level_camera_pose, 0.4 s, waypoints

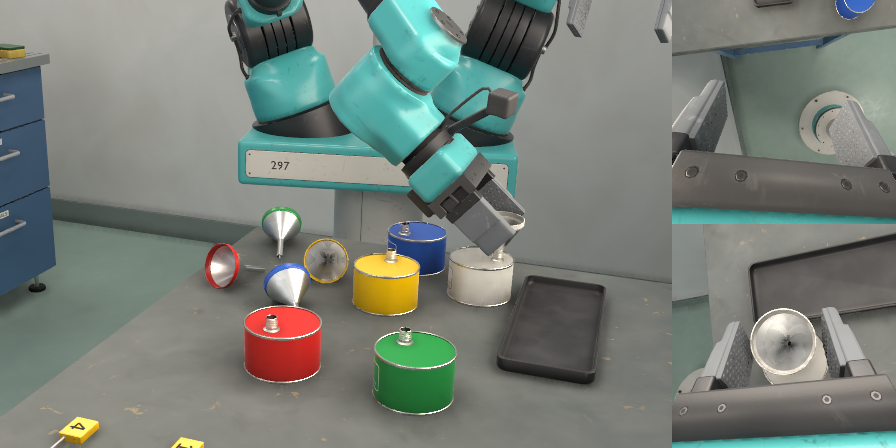R 183 300 902, 71 66 -24, -32 1 -95, 63. L 340 104 1083, -26 88 -41, -82 3 58, 94. Camera 382, 1 32 95, 100 -3 0
R546575475571566476468501405063 L585526521474588459418503558094

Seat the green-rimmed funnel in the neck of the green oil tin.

R545574476571566476468500405071
